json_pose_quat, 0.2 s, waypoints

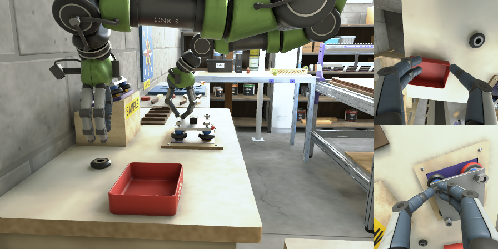R 585 -93 71, 1 0 -100, -100 -9 -1, 7, tips 0 -12 144, 12 12 146, -12 13 146. L 558 368 131, 0 0 -100, 37 -93 0, 54, tips 0 36 145, 12 -35 146, -12 -35 146. Base. Camera 176 871 291, 36 -90 -24, -93 -37 0
{"right": {"position": [0.585, -0.093, 0.071], "rotation": [0.002, -0.740, 0.673, -0.003], "gripper": 0.007, "thumb": [0.000, -0.012, 0.144], "index": [0.012, 0.012, 0.146], "middle": [-0.012, 0.013, 0.146]}, "left": {"position": [0.558, 0.368, 0.131], "rotation": [0.000, 0.982, 0.190, -0.001], "gripper": 0.054, "thumb": [0.000, 0.036, 0.145], "index": [0.012, -0.035, 0.146], "middle": [-0.012, -0.035, 0.146]}, "base": [0.000, 0.000, 0.000]}

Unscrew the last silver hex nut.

{"right": {"position": [0.585, -0.094, 0.072], "rotation": [-0.001, -0.722, 0.692, -0.002], "gripper": 0.012, "thumb": [0.000, -0.016, 0.144], "index": [0.012, 0.014, 0.146], "middle": [-0.012, 0.016, 0.146]}, "left": {"index": [0.012, -0.034, 0.147], "middle": [-0.012, -0.034, 0.147]}}
